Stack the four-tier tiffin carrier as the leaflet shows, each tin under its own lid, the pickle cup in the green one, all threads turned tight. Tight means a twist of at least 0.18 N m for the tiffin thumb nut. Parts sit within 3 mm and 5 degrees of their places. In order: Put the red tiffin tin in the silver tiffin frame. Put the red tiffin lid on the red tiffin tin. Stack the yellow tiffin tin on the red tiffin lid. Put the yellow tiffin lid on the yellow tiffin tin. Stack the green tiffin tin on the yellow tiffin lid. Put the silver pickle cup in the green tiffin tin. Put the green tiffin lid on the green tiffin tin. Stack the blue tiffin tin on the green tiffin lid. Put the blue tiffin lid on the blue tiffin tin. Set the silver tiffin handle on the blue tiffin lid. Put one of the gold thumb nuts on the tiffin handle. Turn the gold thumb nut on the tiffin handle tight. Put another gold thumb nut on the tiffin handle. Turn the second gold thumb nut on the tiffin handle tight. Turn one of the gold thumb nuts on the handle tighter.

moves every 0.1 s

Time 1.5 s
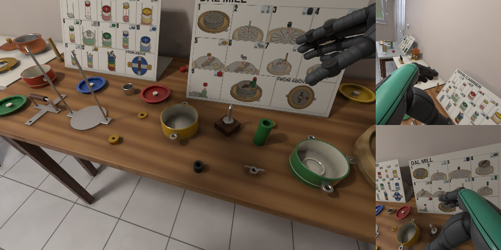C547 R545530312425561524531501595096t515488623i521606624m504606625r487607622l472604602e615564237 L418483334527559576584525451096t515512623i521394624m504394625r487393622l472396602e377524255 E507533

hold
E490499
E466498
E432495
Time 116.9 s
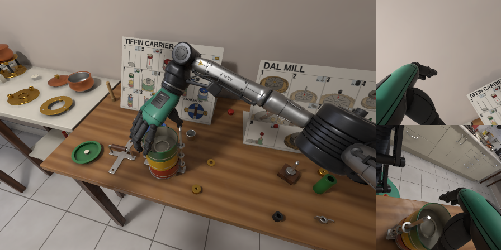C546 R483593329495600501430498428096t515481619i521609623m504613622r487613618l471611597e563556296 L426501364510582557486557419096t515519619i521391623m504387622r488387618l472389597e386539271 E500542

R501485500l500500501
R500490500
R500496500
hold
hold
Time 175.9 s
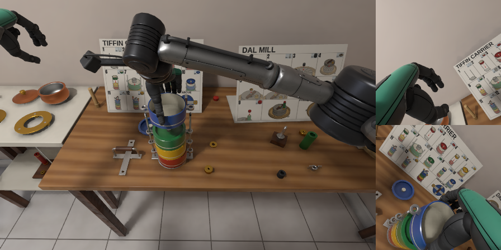C546 R484574340508600498498502600095t515487623i521596626m505598625r488596622l472592608e564541300 L406545359500585552499552415032t515477624i524430625m506430625r490460566l479461560e388572251 E500542

R499505500500499499500
R500505500
R500505499500500500500
R501505499
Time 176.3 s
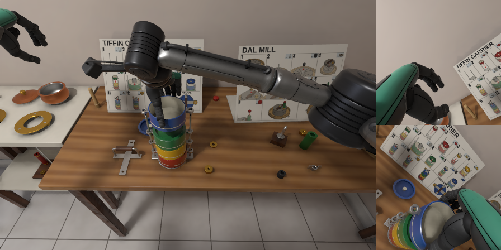C546 R484576340509600498498502600095t515487623i521596626m505598625r488596622l472592608e564542300 L406545359500585552499552415032t515477624i524430625m506430625r490460566l479461560e388572251 E500542

R501505500
R500504500
R500504500t499520504m500487500
R500505500
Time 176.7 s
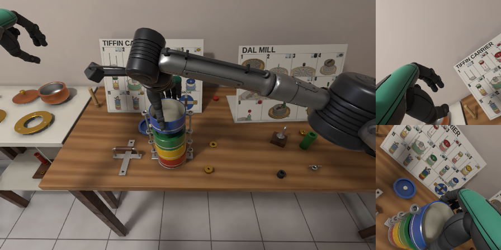C546 R484578341509600498498502600095t515487623i520596626m504598625r488596622l472592608e564543299 L406545359500585552499552415032t515477624i524430625m506430625r490460566l479461560e388572251 E500542

R500504500
hold
hold
R500507499
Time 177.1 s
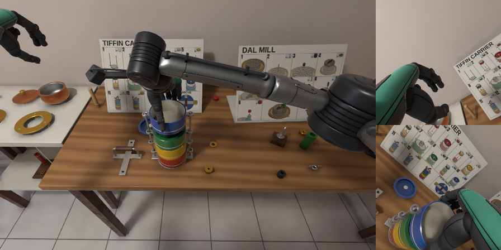C546 R484580341509600498498502600094t515488623i520596626m504598625r488596622l472592608e564544299 L406545359500585552499552415032t515477624i524430625m506430625r490460566l479461560e388572251 E500542

R500513499
R500513499
R500509499
R500506499
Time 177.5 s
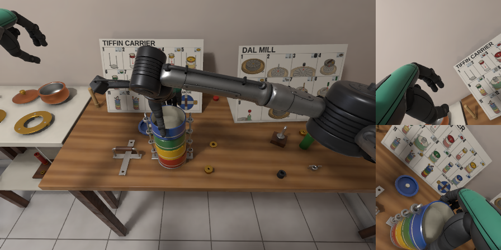C546 R484585340509600498498502600094t516488623i520596626m504598625r488596622l472592608e564546299 L406545359500585552499552415032t515477624i524430625m506430625r490460566l479461560e388572251 E500542

R500505499
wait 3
R501502500t499510503i500496501m501493501r500498500
Rt501500500i500500501m500500501r500499500
Rt500500499i500501500m500501500r500501500l500501500
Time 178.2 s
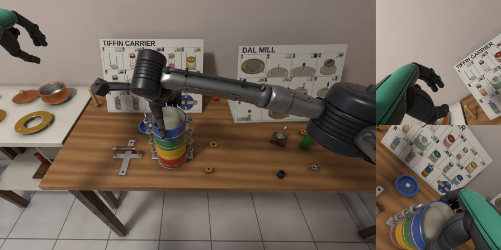C546 R484586341509600498498502600096t516486622i520597626m504599626r488596622l472592608e564547299 L406545359500585552499552415032t515477624i524430625m506430625r490460566l479461560e388572251 E500542

R500502499t500500499i500501500m500501500r500502500l500502499
Rt499499499i500502500m500502500r500503500l500502499
Rt499497499i500502500m500503500r500503500l500503499
Rt499492496i500512495m500512496r500512498l499510496
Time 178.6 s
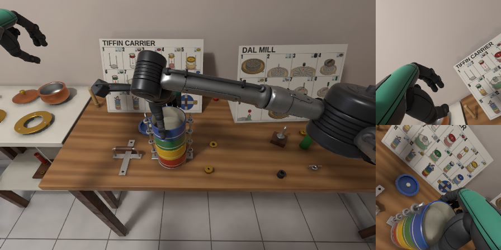C546 R484586340509600498498502600096t516485621i521601626m504601626r488599622l473592608e564547299 L406545359500585552499552415032t515477624i524430625m506430625r490460566l479461560e388572251 E500542

Rt499492496i500516493m500512496r500515496l499513494
Rt499496497i500512494l500512493
Rt500501500i500503498
Rt501503501
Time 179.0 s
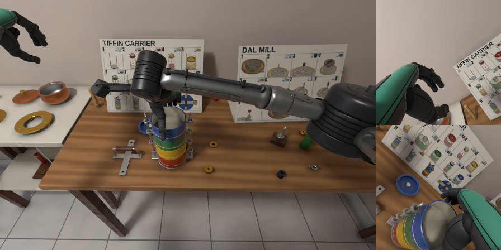C546 R484586340509600498498502600096t515479618i521614619m503613622r488613618l473604602e564547299 L406545359500585552499552415032t515477624i524430625m506430625r490460566l479461560e388572251 E500542

Rt499502501i500499501l500504497
Rt500501501
hold
R500498500
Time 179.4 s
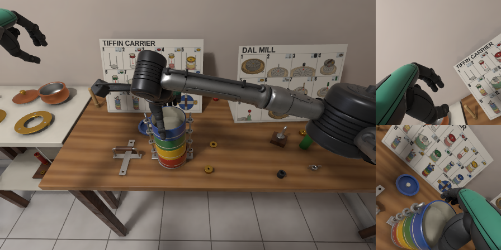C546 R484586340509600498498502600096t515481619i521613620m503613622r488614618l474605602e564547299 L406545359500585552499552415032t515477624i524430625m506430625r490460566l479461560e388572251 E500542

R500494500e500494501
R500489500
R500485500
R500483500
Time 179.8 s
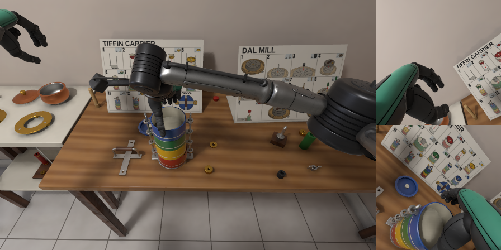C546 R484583340509600498498502600096t515481620i521613620m503613622r488614618l474605602e564545299 L406545359500585552499552415032t515477624i524430625m506430625r490460566l479461560e388572251 E500542

R500483500
R501488500
hold
R500498500
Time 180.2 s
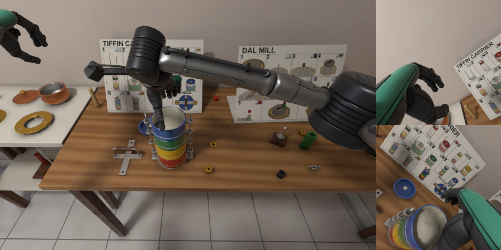C546 R484578340509600498498502600096t515481620i521613620m503613622r488614618l474605602e564543299 L406545359500585552499552415032t515477624i524430625m506430625r490460566l479461560e388572251 E500542

hold
hold
Re499506499
Re496518497
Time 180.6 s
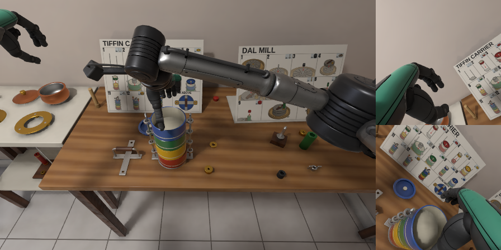C546 R484577341509600498498502600096t515481620i521613620m503613622r488614618l474605602e563544299 L406545359500585552499552415032t515477624i524430625m506430625r490460566l479461560e388572251 E500542

Re492528495
Re490531493
Re488530492
Re489524492
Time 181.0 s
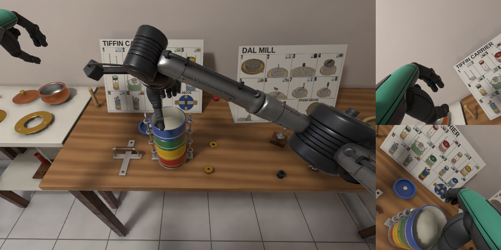C546 R484577341508600498498503600096t515481620i521613620m503613622r488614618l474605602e559556297 L406545359500585552499552415032t515477624i524430625m506430625r490460566l479461560e388572251 E500542

hold
hold
hold
R503486501e503487505
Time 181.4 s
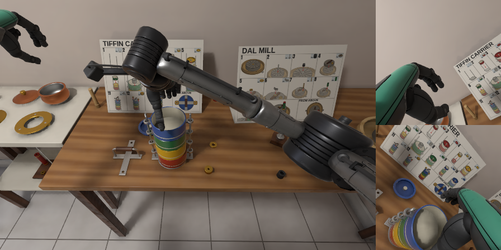C546 R484577341509600498498503600096t515481620i521613620m503613622r488614618l474605602e558559296 L406545359500585552499552415032t515477624i524430625m506430625r490460566l479461560e388572251 E500542

R507473502501500500500e510473509
R516464503504499501500e523463509
R525462505506498501500e532466505
R531460507507498502500e532475500
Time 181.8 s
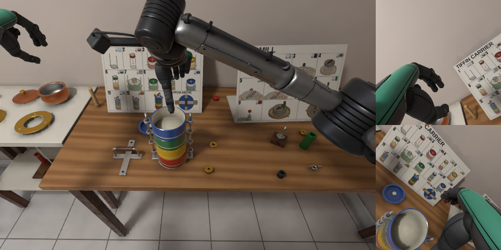C546 R492562343508600505496495600096t515481620i521613620m503613622r488614618l474605602e567545299 L406545359500585552499552415032t515477624i524430625m506430625r490460566l479461560e388572251 E500542

R534462507507498502500
R534461508508498502500
R534462508508498502500
R534462508507498502500
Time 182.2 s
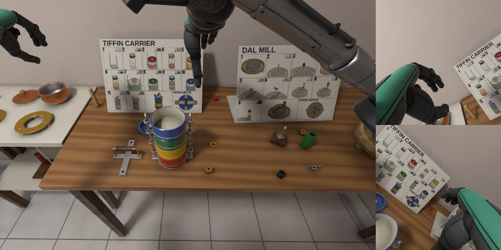C546 R507545346504599517493483598096t515481620i521613620m503613622r488614618l474605602e580540296 L406545359500585552499552415032t515477624i524430625m506430625r490460566l479461560e388572251 E500542

R534462508507498501500
R535463508508498501500
R537466509508498502500e528491486
R540471509509497502500e533495481
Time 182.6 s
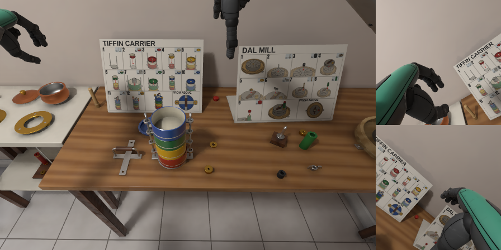C546 R522530350501596528491472595096t515481620i521613620m503613622r488614618l474605602e591536291 L406545359500585552499552415032t515477624i524430625m506430625r490460566l479461560e388572251 E500542

R545478510510497502500
R548489511509497502500
R549497513508498503500e533516470
R549506513508498503500
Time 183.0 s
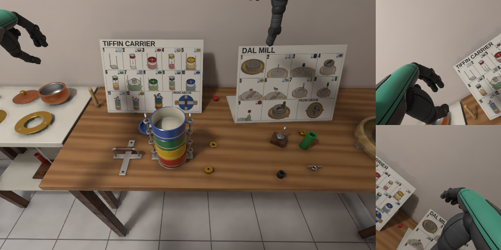C546 R542526356496591541488459590096t515481620i521613620m503613622r488614618l474605602e606539280 L406545359500585552499552415032t515477624i524430625m506430625r490460566l479461560e388572251 E500542

R548514512508498502500
R548518511508498502500
R547519511508498502500
R544518511507498502500
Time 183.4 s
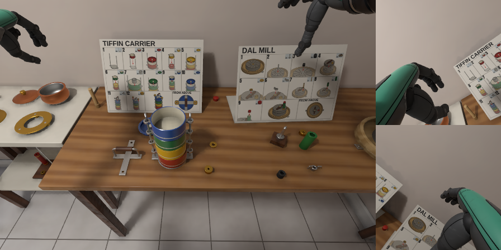C546 R563533361492586551486448584096t515481620i521613620m503613622r488614618l474605602e619544262 L406545359500585552499552415032t515477624i524430625m506430625r490460566l479461560e388572251 E500542

R539516510506499502500
R530513507505499501500
R521509505504499501500
R511504503
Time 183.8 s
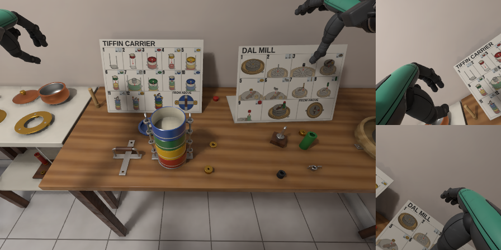C546 R574538364490582557486442580096t515481620i521613620m503613622r488614618l474605602e624542250 L406545359500585552499552415032t515477624i524430625m506430625r490460566l479461560e388572251 E500542

hold
hold
hold
L508510502499503501500t500498500m500501500
L517521504497507502500t501493499i499502500m500503499r500500498l500500498
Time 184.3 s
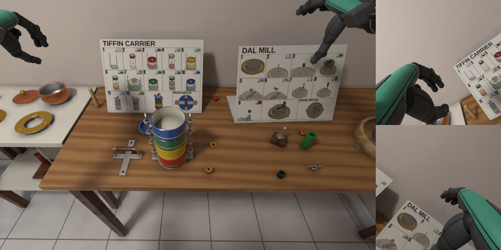C546 R574538365490582557486442580096t515481620i521613620m503613622r488614618l474605602e625542249 L407546359501585552498552415032t515476624i524430625m506430625r490460566l479461560e388572251 E500542

L525532506496510502500t500498500i499500500m500501500r499500500l500500499
L529537507495512503500t500495499i500502500m500502500r500500499l500500499
L532541508494513503500t500503500i501500500m500500501r500500501l500500501
L532541508494514503500
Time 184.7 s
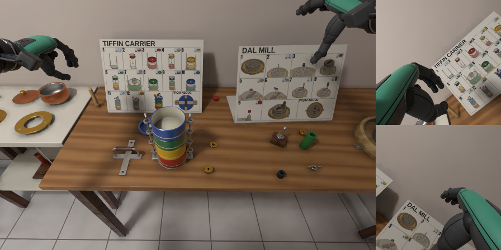C546 R574538365490582557486442580096t515481620i521613620m503613622r488614618l474605602e625542249 L418560362504589546484546413025t515472624i524431625m506432625r490460565l479461559e391575252 E500542

L532541508495514503500
L532541507495513503500
L533541507495514504500
L533541508495514504500
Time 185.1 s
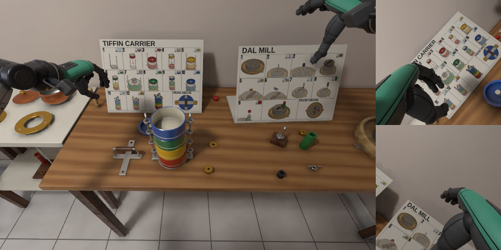C546 R574538365490582557486442580096t515481620i521613620m503613622r488614618l474605602e625542250 L433580365508593535461536415029t515475624i524431625m506431626r490460566l479461560e395578255 E500542

L532540508495514503500
L533541508495515503500
L533541508495515504500
L533540508495515504500
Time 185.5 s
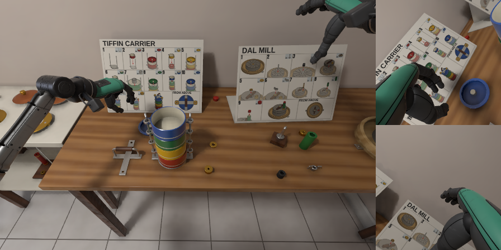C546 R574538364490582557486442580096t515481620i521613620m503613622r488614618l474605602e625542249 L446596368510596527444528422029t515475624i524431625m506431626r490460566l479461560e402580262 E500542

L531538507495514504500
L528535506496513503500
L522527505497510502500
L515519503498507502500
